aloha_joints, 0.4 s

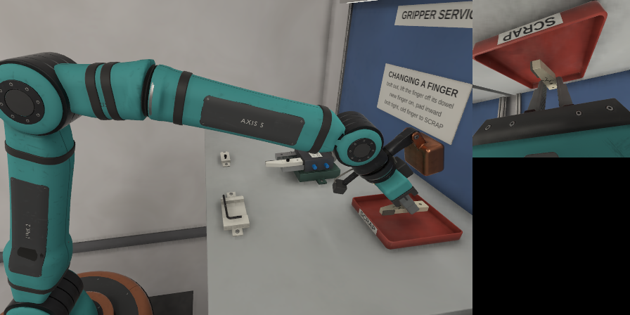R joints 29 17 90 4 31 -5, 860 -431 910, 60 -29 -75, 44 90 0, 21. Base. Camera 330 -656 1291, 41 78 -47, 87 -49 -6
[0.503, 0.300, 1.567, 0.063, 0.548, -0.092, 0.19, 0.000, 0.000, 0.000]

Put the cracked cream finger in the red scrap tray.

[0.501, 0.304, 1.583, 0.063, 0.529, -0.092, 0.00, 0.000, 0.000, 0.000]
